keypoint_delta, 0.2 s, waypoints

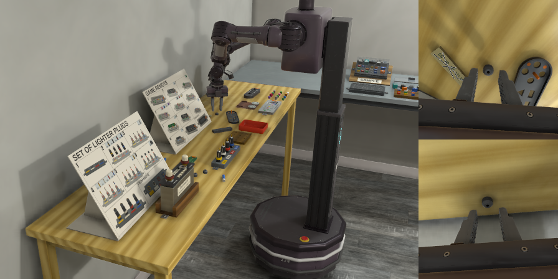R 10 823 2652, -36 92 14, -37 0 -93, 32. L 46 825 2328, 0 100 0, 99 0 16, 32. Base. Camera 1661, 0 40 92, 100 -1 0

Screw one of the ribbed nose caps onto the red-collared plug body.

R500512498501500502500501502 L500500500 B500500500
